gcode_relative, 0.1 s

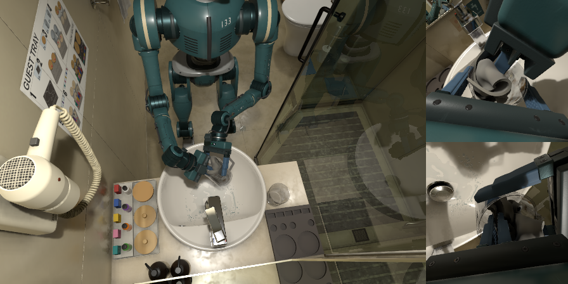R 547 -17 933, 19 74 -64, -74 54 41, 6. L 535 -20 936, 85 -21 -48, -48 -67 -56, 89. Base. Camera 854 -99 1912, -41 8 -91, 13 99 3

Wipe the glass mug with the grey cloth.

T1 G91 G1 X-3.7 Y2.9 Z2.4 A-0.1 B-8.6 C8.2 S2.2
T2 G91 G1 X0.0 Y0.0 Z0.0 A0.0 B0.0 C0.0 S79.2
